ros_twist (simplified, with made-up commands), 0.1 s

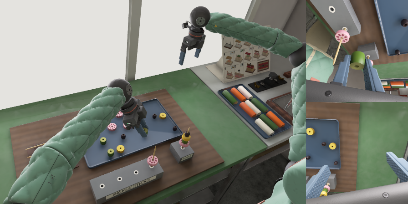R 762 -336 1198, 0 0 -100, 0 -100 0, 110. L 615 76 1091, -38 -32 -87, 63 -78 1, 26. Base. Camera 208 533 1809, 48 -56 -67, -68 -72 12

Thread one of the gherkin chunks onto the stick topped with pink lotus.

right_twist: {linear: {x: 0.000, y: 0.000, z: 0.000}, angular: {x: 0.00, y: 0.00, z: 0.00}}
right_gripper: {position: 0.110}
left_twist: {linear: {x: -0.077, y: 0.079, z: 0.052}, angular: {x: 0.00, y: 0.00, z: 0.00}}
left_gripper: {position: 0.024}
cmd_vel: {linear: {x: 0.000, y: 0.000}, angular: {z: 0.00}}
